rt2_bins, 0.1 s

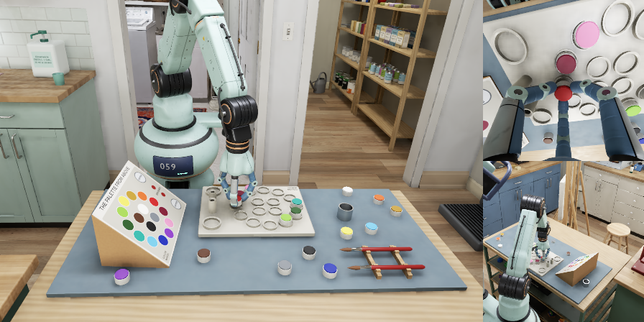R 407 216 59, 1 0 -100, 65 76 1, 25, tips 0 -21 145, 18 10 145, -18 10 145. Base. Camera 1221 167 591, -89 7 -45, 6 100 3

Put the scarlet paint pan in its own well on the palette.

0 128 128 125 128 128 128 235 128 128 128 128 128 128 128 128 128 128 128 128
